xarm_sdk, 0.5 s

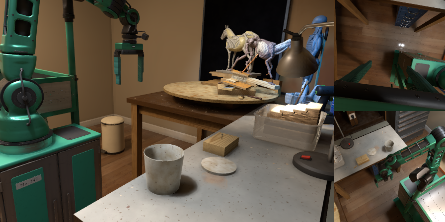R 350 373 987, 0 0 -100, 0 -100 0, 128. Camera 1142 -395 1136, -58 77 -26, 80 60 3
arm.set_servo_cartesian([349.5, 373.4, 987.2, -179.9, 0.1, 0.0])
arm.set_gripper_position(850)

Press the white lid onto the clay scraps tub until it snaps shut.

arm.set_servo_cartesian([464.1, 352.1, 963.6, -180.0, -0.1, -1.8])
